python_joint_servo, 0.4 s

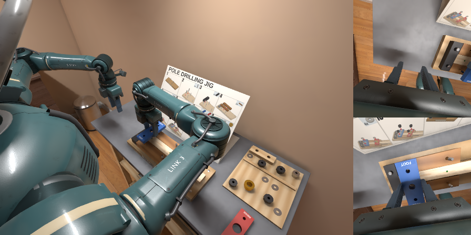R joints 84 -1 -90 85 -96 89 -94, 397 98 105, 1 1 -100, 2 -100 -1, 45. L joints 99 73 -100 123 -88 88 -130, 364 305 142, -1 0 -100, 1 -100 0, 47. Torso joints 415. Base. Camera 120 -338 618, 53 53 -66, 70 -72 -2
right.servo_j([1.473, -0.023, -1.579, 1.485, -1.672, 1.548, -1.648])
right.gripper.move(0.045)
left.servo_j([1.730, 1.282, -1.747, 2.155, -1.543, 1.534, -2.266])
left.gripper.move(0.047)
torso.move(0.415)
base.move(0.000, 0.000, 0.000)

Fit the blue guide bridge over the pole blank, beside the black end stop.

right.servo_j([1.462, -0.037, -1.590, 1.467, -1.677, 1.544, -1.642])
right.gripper.move(0.036)
